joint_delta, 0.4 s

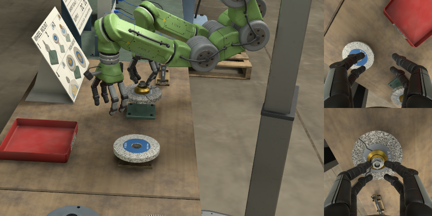R joints -41 -7 50 74 113 156 150, 392 70 133, 0 0 -100, 100 6 0, 28, tips 18 -22 147, 18 22 147, -18 22 147, -18 -21 146. L joints 32 -29 83 59 118 150 -125, 398 393 173, 0 0 -100, 85 -53 0, 62, tips 18 39 147, 18 -39 147, -18 -39 147, -18 39 147. Torso joints 845. Base. Camera -144 1710 895, 24 -86 -45, -95 -29 6

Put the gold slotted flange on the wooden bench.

R500500499501501499500489t500506500i500495500m500495500r500509501 L500500500500500500500501t500499500i500500500m500500500r500500500 B500500500
